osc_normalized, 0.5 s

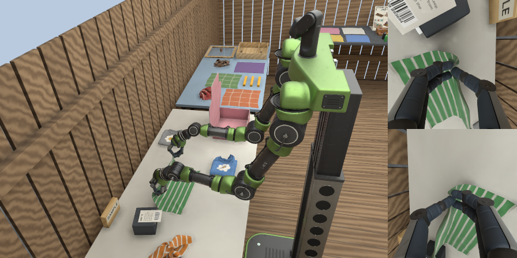R 704 -200 122, 34 0 -94, -88 -34 -32, 0, tips 0 -4 141, 12 6 144, -12 6 145. L 708 113 121, 35 0 -94, 88 -35 33, 0, tips 0 6 142, 12 -6 144, -12 -7 144. Base. Camera 152 1161 1299, 24 -79 -56, -97 -24 -7

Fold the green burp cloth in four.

[0.018, 0.015, -0.123, 0.002, 0.006, -0.017, 1.00, 0.000, 0.000, 0.000, 0.000, 0.000, 0.000, 0.000, 0.000, 0.000, 0.108, 0.018, -0.149, 0.001, 0.024, 0.000, 1.00, 0.000, 0.000, 0.000, 0.000, 0.000, 0.000, 0.000, 0.000, 0.000, 0.000, 0.000, 0.000]
